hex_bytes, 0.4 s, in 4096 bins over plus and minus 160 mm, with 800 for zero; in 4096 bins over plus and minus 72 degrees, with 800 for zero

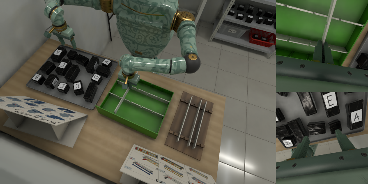R -389 699 710, 0 100 0, -93 0 37, 70. L -17 786 478, 2 100 0, -91 2 42, 3. Base. Camera 880, 4 87 49, 100 -4 0

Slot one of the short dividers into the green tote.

8008008008008008005D1809979884800800800FF7800800800
